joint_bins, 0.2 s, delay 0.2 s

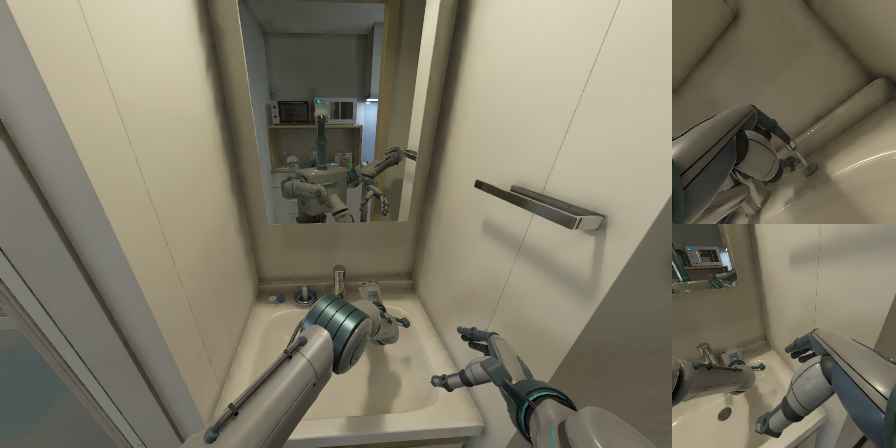R joints 144 56 55 143 39 59 -61, 462 -22 272, 29 64 -72, 95 -30 12, 93, tips 15 -10 122, 21 103 119, 4 105 123, -13 105 119, -28 101 98. L joints 103 -11 -2 63 40 61 -46, 778 231 52, 60 38 -70, -60 -37 -71, 1, tips 15 -36 123, 22 -74 123, 5 -30 84, -8 -26 81, -16 -28 72. Torso joints 696. Camera 132 42 651, 81 42 -42, 46 -89 0

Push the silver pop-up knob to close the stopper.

128 128 128 128 128 128 128 255 128 128 128 128 128 128 128 128 128 128 128 128 128 128 128 124 128 127 125 127 129 129 0 128 128 128 128 126 128 128 128 128 128 128 128 128 128 128 128
